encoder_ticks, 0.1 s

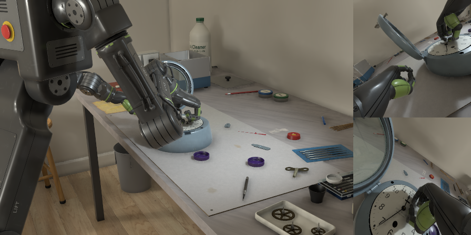R joints 11 25 -37 115 -9 -90 72, 431 -177 62, 6 6 -100, 85 -52 2, 3, tips 17 34 106, 18 60 108, 6 43 74, -10 40 66, -21 39 60. L joints 38 40 -80 99 2 -24 68, 449 43 26, 15 -34 -93, -83 47 -31, 0, tips 33 -78 94, 29 -110 122, 5 -40 64, -10 -38 59, -22 -37 54. Torso joints 469. Base. Camera -638 -989 554, 74 59 -33, 61 -79 -4
2169,2332,1624,3353,1951,1020,2871,3,17,34,106,18,60,108,6,43,74,-10,40,66,-21,39,60,2477,2503,1134,3171,2068,1771,2822,0,33,-78,94,29,-110,122,5,-40,64,-10,-38,59,-22,-37,54,469,0,0,2048

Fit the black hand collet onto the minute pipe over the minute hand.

2169,2329,1622,3341,1949,1030,2873,3,17,34,106,18,60,108,6,43,74,-10,40,67,-21,39,60,2477,2503,1134,3171,2067,1771,2823,0,33,-78,94,29,-110,122,5,-39,65,-10,-38,59,-22,-37,55,470,0,0,2048
